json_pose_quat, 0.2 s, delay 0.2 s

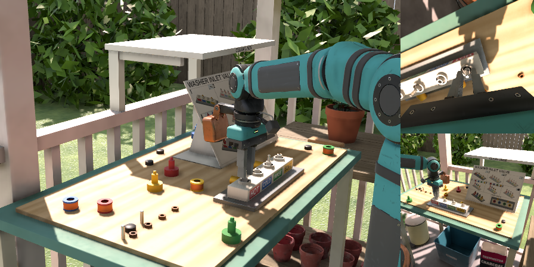R 570 -95 87, 0 0 -100, -34 94 1, 19. Base. Camera -384 609 517, 83 -49 -27, -51 -86 2
{"arm": {"position": [0.570, -0.095, 0.087], "rotation": [0.001, 0.174, -0.985, -0.003], "gripper": 0.019}, "base": [0.000, 0.000, 0.000]}

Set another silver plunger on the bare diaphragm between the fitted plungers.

{"arm": {"position": [0.569, -0.086, 0.110], "rotation": [0.000, 0.174, -0.985, -0.002]}}
